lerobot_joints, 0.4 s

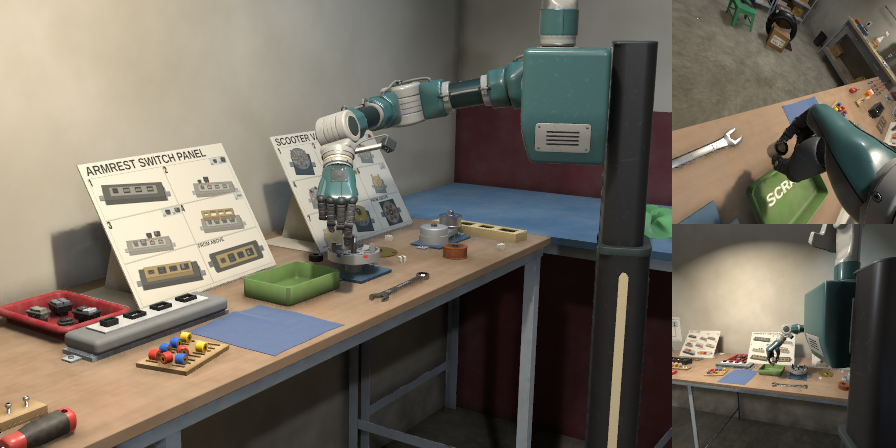R joints 79 8 -93 87 98 -54 -32, 430 213 121, 0 -2 -100, -26 97 -2, 8, tips 15 31 124, 16 63 125, 6 43 66, -10 40 59, -21 40 54. Torso joints 732. Base. Camera 8 1908 515, 25 -95 -21, -97 -25 0
{"j1.pos": 79.3, "j2.pos": 7.7, "j3.pos": -92.7, "j4.pos": 86.9, "j5.pos": 98.0, "j6.pos": -53.6, "j7.pos": -31.9, "grip.pos": 8, "thumb_x.pos": 15.2, "thumb_y.pos": 30.5, "thumb_z.pos": 123.7, "index_x.pos": 16.0, "index_y.pos": 63.4, "index_z.pos": 124.8, "middle_x.pos": 6.4, "middle_y.pos": 43.4, "middle_z.pos": 66.2, "ring_x.pos": -10.0, "ring_y.pos": 40.3, "ring_z.pos": 58.6, "little_x.pos": -21.1, "little_y.pos": 39.6, "little_z.pos": 53.7, "t1.pos": 731.9, "forward.pos": 0.0, "left.pos": 0.0, "turn_left.pos": 0.0}

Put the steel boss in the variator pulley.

{"j1.pos": 77.8, "j2.pos": 18.4, "j3.pos": -88.8, "j4.pos": 89.8, "j5.pos": 107.1, "j6.pos": -63.5, "j7.pos": -52.1, "grip.pos": 0, "thumb_x.pos": 15.9, "thumb_y.pos": 38.4, "thumb_z.pos": 121.6, "index_x.pos": 17.0, "index_y.pos": 55.5, "index_z.pos": 122.6, "middle_x.pos": 6.4, "middle_y.pos": 44.4, "middle_z.pos": 62.5, "ring_x.pos": -10.6, "ring_y.pos": 42.0, "ring_z.pos": 56.1, "little_x.pos": -21.0, "little_y.pos": 40.5, "little_z.pos": 52.2, "t1.pos": 731.1, "forward.pos": -0.1, "left.pos": 0.0, "turn_left.pos": 0.0}
